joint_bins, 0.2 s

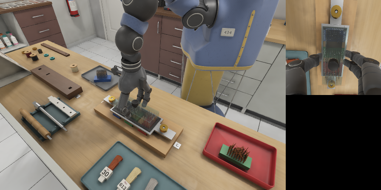R joints -20 132 7 116 -56 28 -10, 619 -536 82, 0 1 -100, -82 58 1, 58, tips 0 -41 176, 15 40 178, -15 40 178. Torso joints 497. Base. Camera 1036 -486 512, -75 -3 -66, -3 100 -1

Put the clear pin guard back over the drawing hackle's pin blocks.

129 128 128 128 128 129 128 103 128 122 129 128 133 128 128 133 128 128 128 128 128
